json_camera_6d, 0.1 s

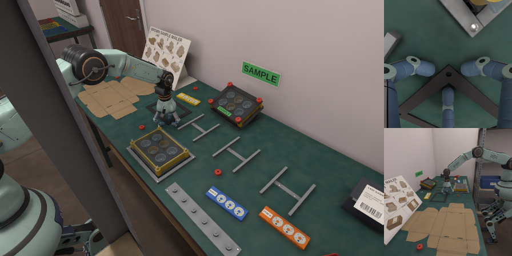R -117 -25 1102, 4 75 65, -82 -35 45, 41, tips 0 -28 133, 25 14 133, -25 14 133. Base. Camera 694, -4 -76 -65
{"arm": {"position": [-0.117, -0.025, 1.102], "rotation": [-0.566, 0.557, -0.607, -0.823, -0.346, 0.450], "gripper": 0.041, "thumb": [0.000, -0.028, 0.133], "index": [0.025, 0.014, 0.133], "middle": [-0.025, 0.014, 0.133]}, "base": [0.000, 0.000, 0.000]}

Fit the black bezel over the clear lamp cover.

{"arm": {"position": [-0.117, -0.025, 1.102], "rotation": [-0.566, 0.557, -0.607, -0.823, -0.346, 0.450], "gripper": 0.035, "thumb": [0.000, -0.023, 0.133], "index": [0.020, 0.012, 0.133], "middle": [-0.020, 0.011, 0.133]}, "base": [0.000, 0.000, 0.000]}
